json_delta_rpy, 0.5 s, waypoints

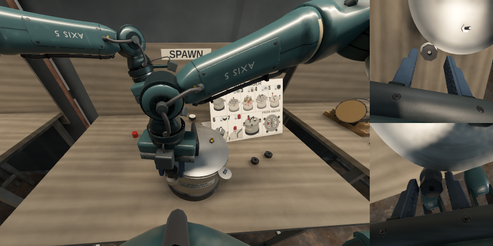R 295 20 184, 0 0 -100, -14 -99 0, 41. L 468 59 247, -4 -25 -97, -99 15 0, 41. Base. Camera 116 -4 474, 80 -4 -61, -5 -100 0

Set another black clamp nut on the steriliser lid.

{"right": {"position": {"x": -1.0, "y": -20.0, "z": 60.0}, "rotation": {"roll": 0.2, "pitch": 0.4, "yaw": 0.6}, "grip": 0.39}, "left": {"position": {"x": 0.0, "y": 0.2, "z": -0.2}, "rotation": {"roll": -0.3, "pitch": 0.2, "yaw": 0.0}}}
